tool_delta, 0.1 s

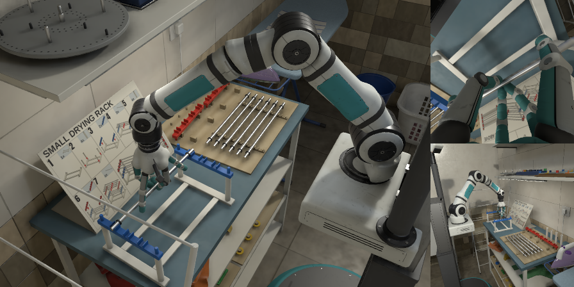R -177 910 840, 1 100 0, -83 1 55, 7, tips 0 -13 146, 90 -29 145, 7 9 146, -7 9 146, -98 -32 141. Base. Camera 1921, 0 67 75, 100 0 0

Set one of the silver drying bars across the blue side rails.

R500499505500500500493t500519488i500500500m496486492r505484490l498500499 B500500500
